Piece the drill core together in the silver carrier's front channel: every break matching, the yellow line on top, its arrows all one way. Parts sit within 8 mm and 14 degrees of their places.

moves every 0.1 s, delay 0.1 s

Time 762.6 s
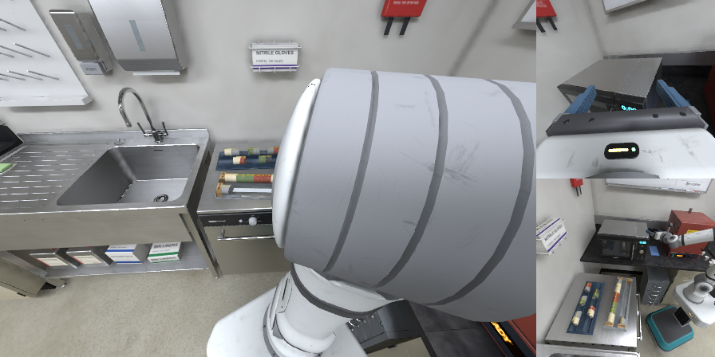C543 R593565374587513548547510413110e514519266

hold
B503500497
B509500490
B518500478
B527499465
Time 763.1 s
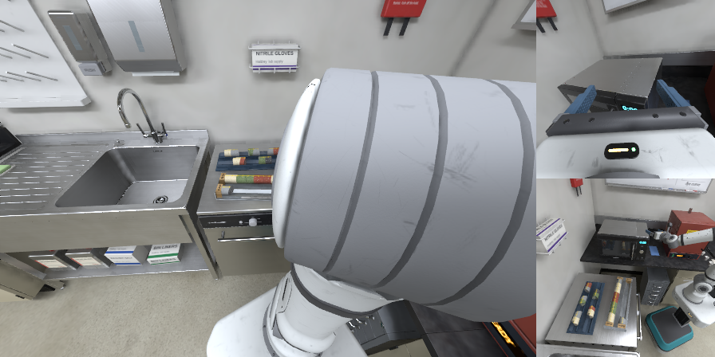C543 R593565374586513548547510413110e514519265

R500501502 B535499453
R501500500 B541499443
B546498433
B549497426
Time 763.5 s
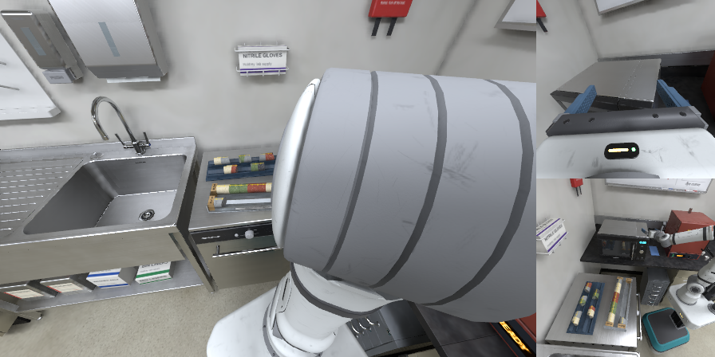C543 R594565374586513548547510413110e515519263

R500500500 B550497421
B550496420
B547495421
B543495427
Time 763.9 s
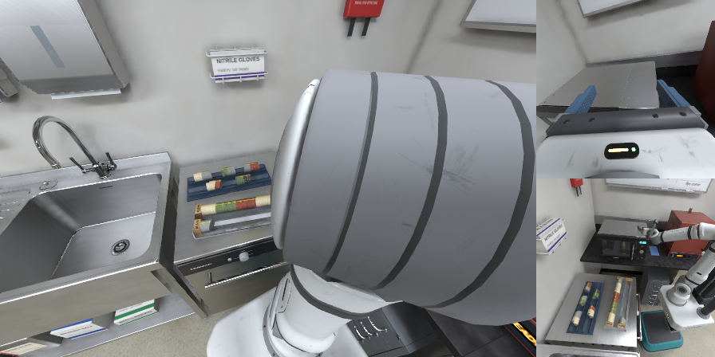C543 R594565374587513548547510413110e515519263

B536494437
B528493450
B520492469
R500500500 B511491488
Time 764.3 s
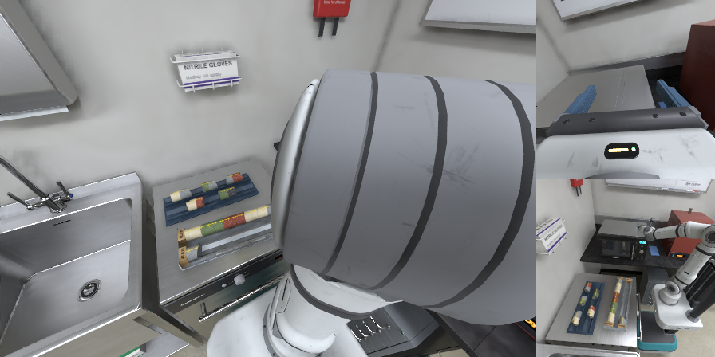C543 R594565374587513548547510412110e515519264

R499500500
hold
hold
hold
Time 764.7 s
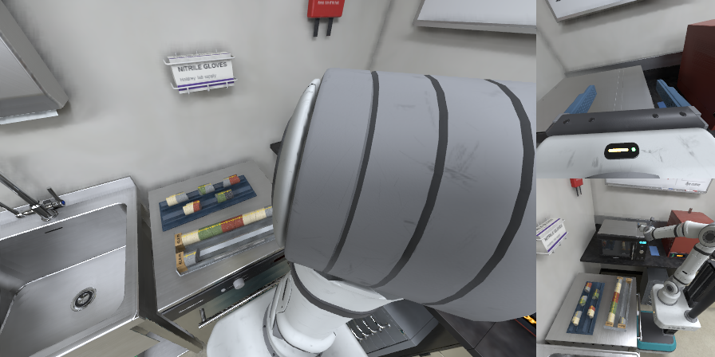C543 R593565374587513548547510413110e514519266

hold
hold
R493502501499498501500 B500500500
R484506504498495503494
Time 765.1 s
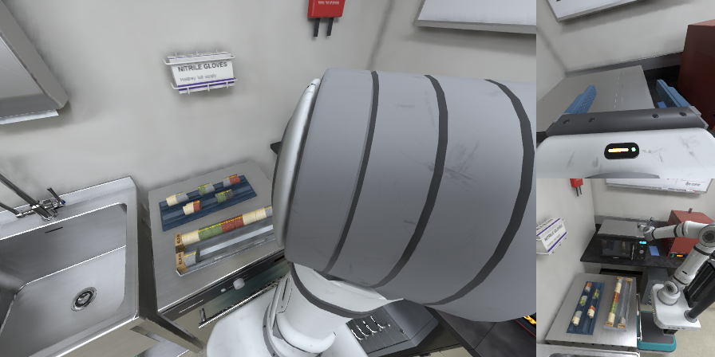C543 R592565375586514549548510413110e514519265

R472511507495490505500
R461516510493486506490
R455519512492484506500
R452521514491483507495
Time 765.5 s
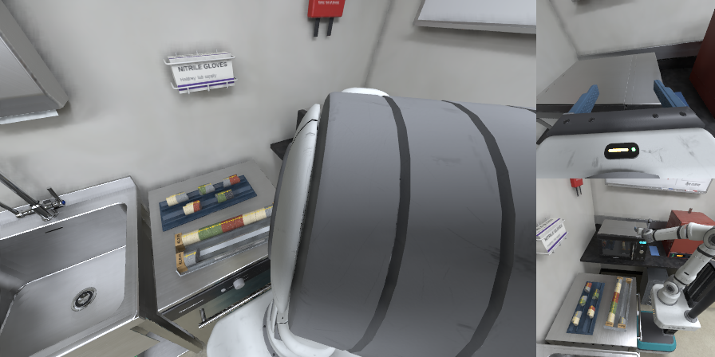C543 R579570378576524560560507421100e514520260

R452523516491483507500
R453525516491483506497
R455527518491484505500
R456528519491484505497
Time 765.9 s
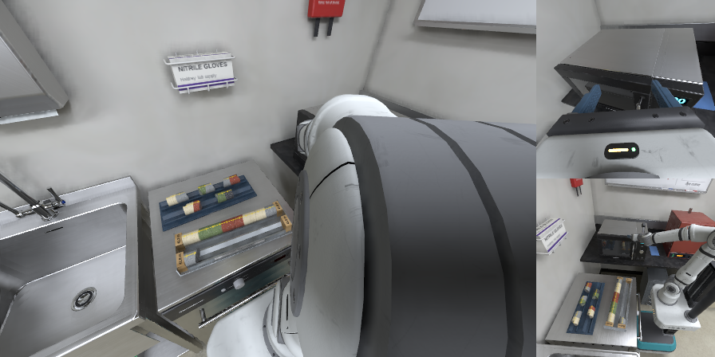C543 R559581385557539573578504437092e515520257

R457529519491484505500
R458529520491485504500
R459531521491486504500
R461532523491486503495
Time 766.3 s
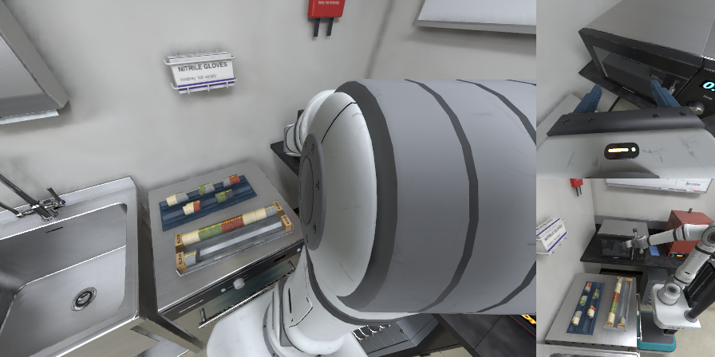C543 R540593393537552577589502455089e517519264

R462532522492486503500
R462532522492486502500
R462532522492486502500
R463533522492485502496
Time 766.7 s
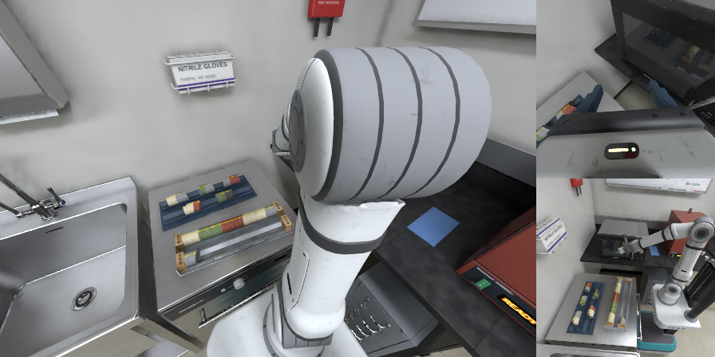C543 R524607403520562576597501474084e517519279

R463532521493483501500
R462532521494480500500
R460532522494476500500
R459532522495473499497
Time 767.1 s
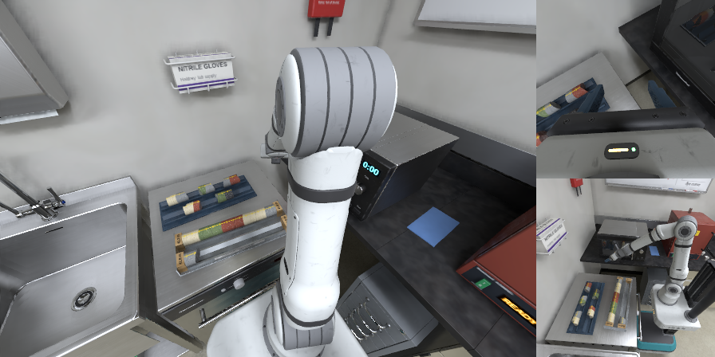C543 R507621412499570571600500501080e515521296

R462530520496472499500
R464528519498471499500
R467525517499470500500
R470523515500470500500
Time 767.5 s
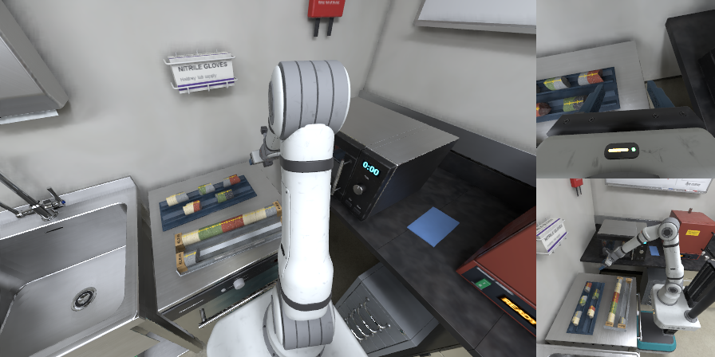C543 R489635422468574559588500547077e513529318

R473521513501471500500
R474519511501471501497
R476518510501471501500
R477518509501471502500
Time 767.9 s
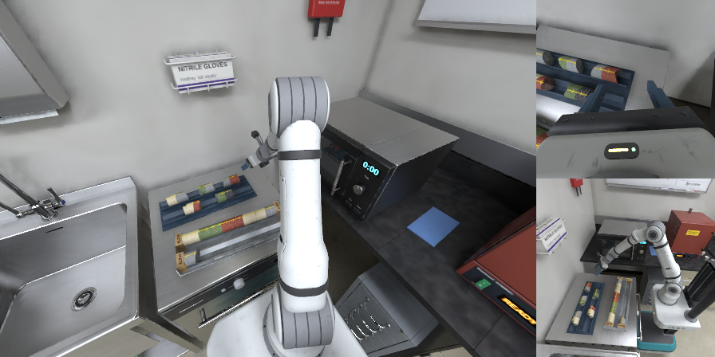C543 R479643426448573544564500576076e513536330

R478517508501471502500
R480516508501471502500
R481514506501471503500
R483514505501471504500
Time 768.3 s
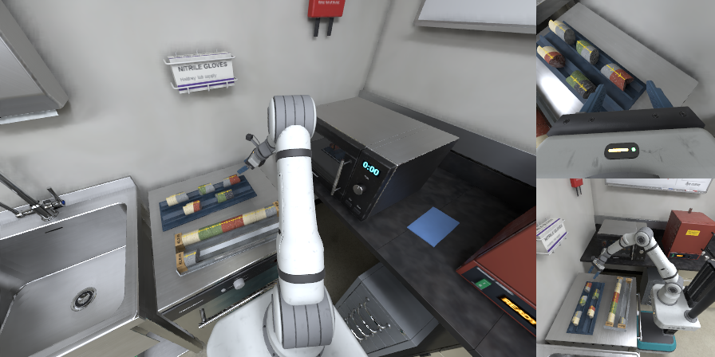C543 R468651430431571514520500598074e513552349

R484513505500471504500
R484513504500472503500
R485512503500473503500
R488510503499475504500
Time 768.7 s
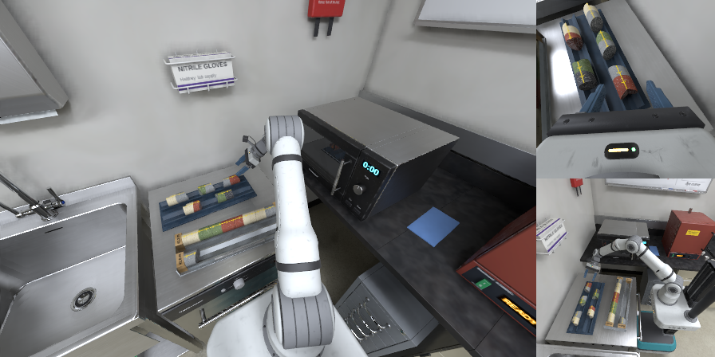C543 R462656432428568487482500598074e511565359

R492508502499481503500
R494506501499486502500
R496502500499492501500
R498501500500497501500
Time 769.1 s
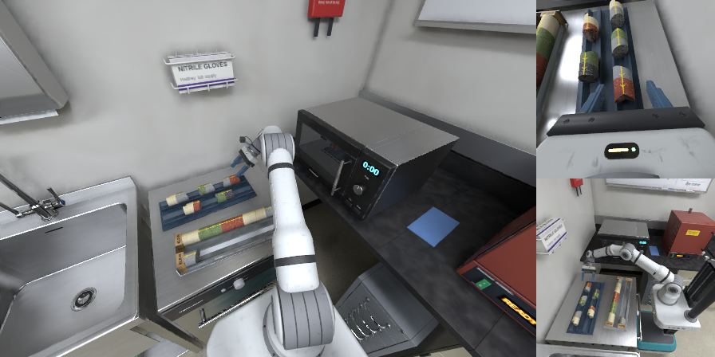C543 R459659433431565467457500590074e508582367

R500500500500499501500
hold
hold
hold
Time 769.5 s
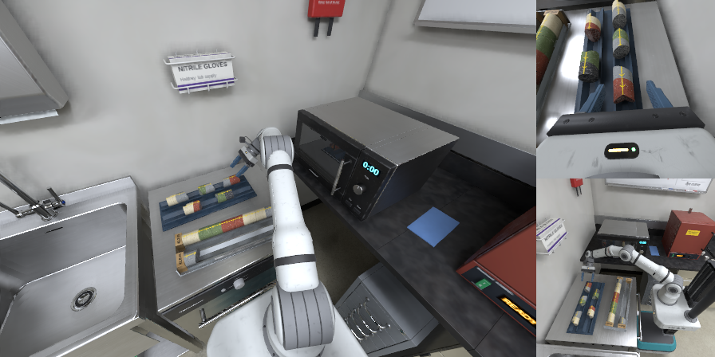C543 R459660433431564465455500589074e507585368

hold
hold
R503506498
R504513495
R496519492501499499500
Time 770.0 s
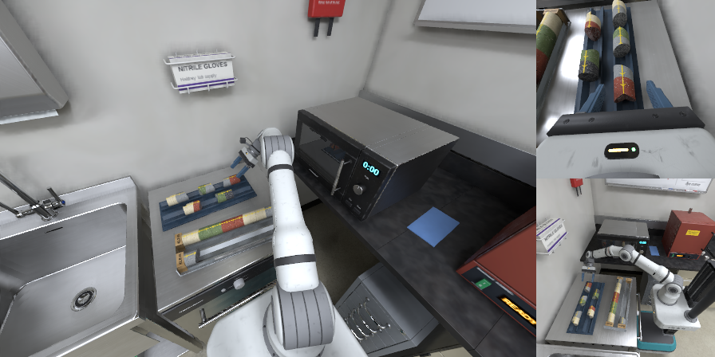C543 R460661432431564465455500589074e508585368

R485520490
R482517490500500500500
R487513492500501500460
R491508495500500500460
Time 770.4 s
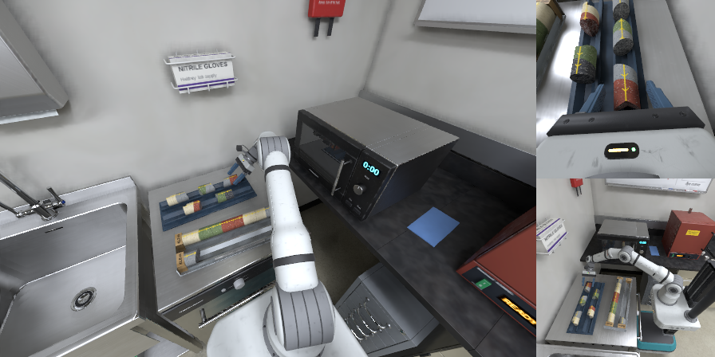C543 R454669429432565465455500589074e505585368

R494505497500500500460
R497503499500500500460
R500501499500500500460
R500499500500500500460
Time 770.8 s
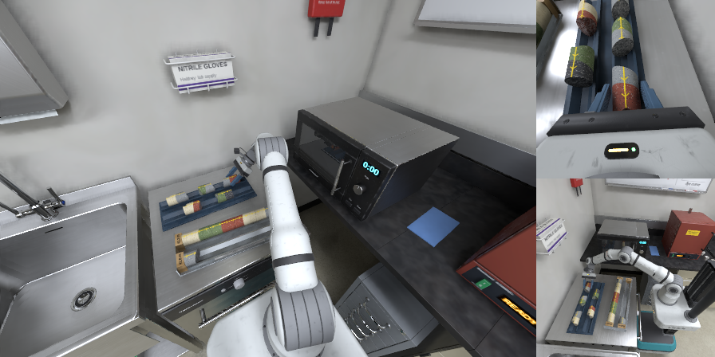C543 R452671427432565465455500589049e503586368

R500499500500500500490
R500499500500500500490
R500499500500500500490
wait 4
R501499500
hold
hold
R500490500
R500480499
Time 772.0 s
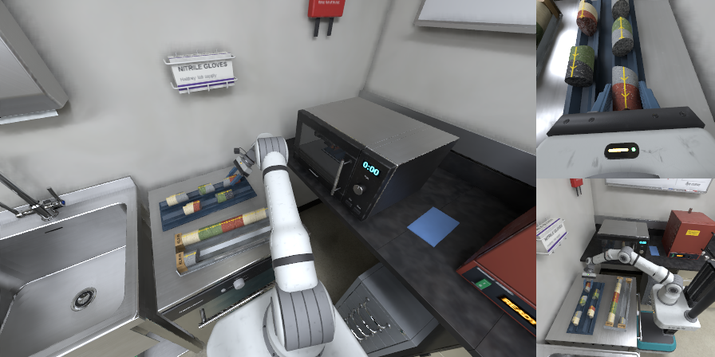C543 R452671427432565465455500589047e503586368

R501467495
R501459489
R502463475500501500500
R503474460
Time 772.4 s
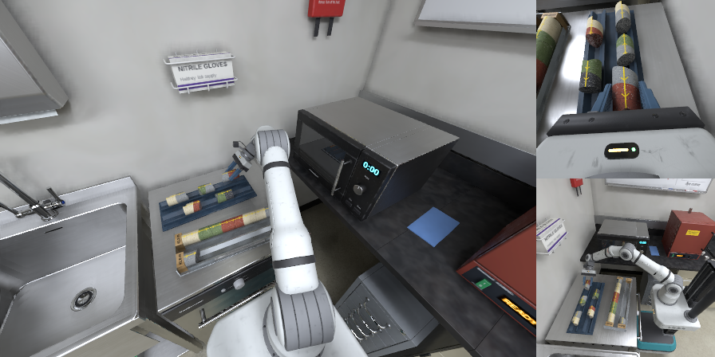C543 R452659425432565466455500589047e504576364

R505487450500501500500
R505496446500501500500
R505500444499501500500
R505500444499501500500
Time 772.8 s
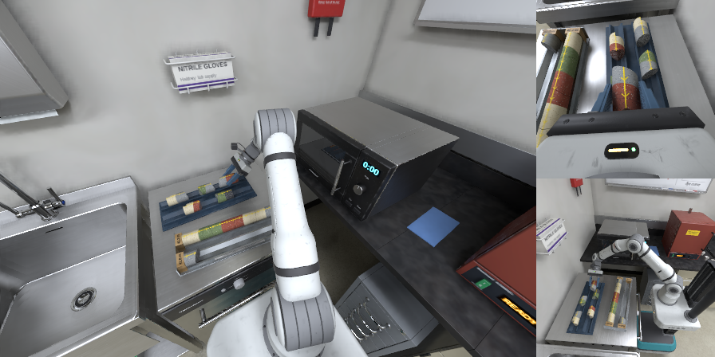C543 R453653405431565468457499590047e505557352

R505500444500501500500
R505501444500501500500
R505501444499501500500
R505500445499501500500
